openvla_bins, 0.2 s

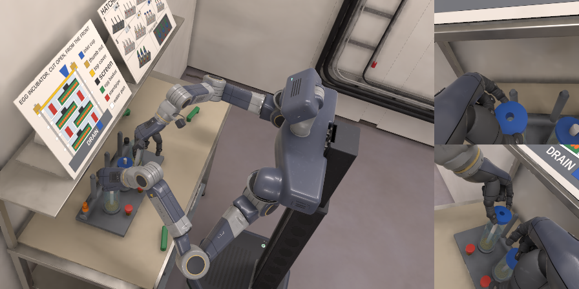R -245 35 1563, -10 81 57, -92 15 -37, 41, tips 15 9 125, 15 85 125, 6 43 74, -10 40 66, -21 39 60. L -358 110 1522, -21 17 96, 98 4 20, 32, tips 15 -13 124, 15 -76 125, 7 -45 63, -10 -42 57, -21 -38 54. Base. Camera 2344, 17 -64 -75

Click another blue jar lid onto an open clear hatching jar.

128 128 128 128 128 128 107 128 128 128 128 128 128 128 128 128 128 128 128 128 128 128 126 131 130 128 128 128 46 128 128 128 128 128 128 128 128 128 128 128 128 128 128 128 128 128 128
